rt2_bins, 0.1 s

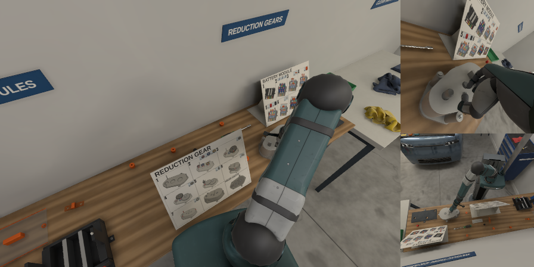R 446 -412 92, 2 -2 -100, 66 -75 2, 7, tips 17 31 107, 18 63 108, 6 43 74. Base. Head -17 50. Camera 14 150 853, 62 -19 -76, -29 -96 0

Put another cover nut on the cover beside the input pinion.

0 128 128 126 128 128 128 235 128 128 128 128 128 128 128 128 128 128 128 128 128 128
